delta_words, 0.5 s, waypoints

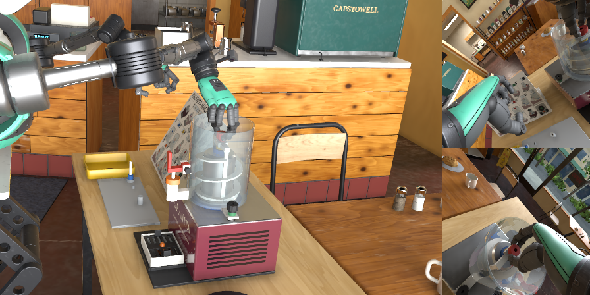R 39 450 1283, 0 100 0, 62 0 -78, 20, tips 15 30 124, 24 64 125, 6 66 124, -10 40 59, -21 40 53. L -143 430 1493, 12 99 3, -94 13 -31, 30, tips 16 -16 107, 16 -78 107, 6 -43 75, -10 -40 66, -21 -39 60. Base. Camera 790, 3 36 93, 100 -8 0

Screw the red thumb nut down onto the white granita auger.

R up 1 near 3 cw 3 open 6t500497500i500504500m500503500r500500502l500500501 L up 1 near 2 tipaway 0 open 1t500500500i500500500m500500499l500500500 B500500500
